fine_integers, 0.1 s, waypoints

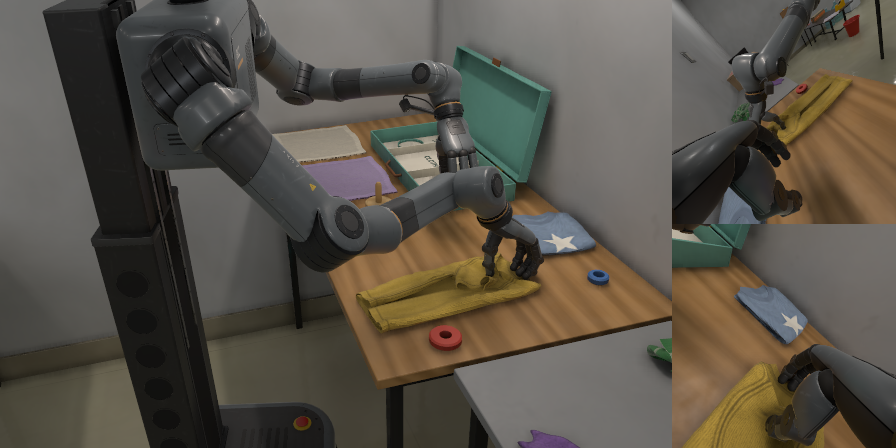R 602 -15 20, -12 -4 -99, 94 32 -12, 45, tips 17 16 123, 26 77 125, 6 77 125, -15 77 121. L 522 182 126, 0 0 -100, -23 97 -1, 44, tips 17 -17 123, 26 -77 125, 6 -77 125, -15 -77 121. Base. Camera 298 -1072 725, -2 88 -48, 100 0 -5
60216,-1518,2032,-17783,-24971,1572,4484,1697,1566,12338,2627,7688,12452,560,7713,12455,-1529,7713,12063,52198,18249,12610,-3664,31181,-76,4384,1715,-1673,12350,2626,-7690,12503,560,-7724,12478,-1527,-7685,12069,0,0,0

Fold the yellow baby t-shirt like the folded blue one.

59814,-1717,1836,-17675,-24818,1930,3438,1696,2156,12338,2628,7190,12452,560,7200,12455,-1530,7216,12063,52230,18229,12604,-3666,31211,1,4423,1678,-1592,12376,2607,-7685,12505,560,-7730,12474,-1486,-7680,12048,-1,0,-1
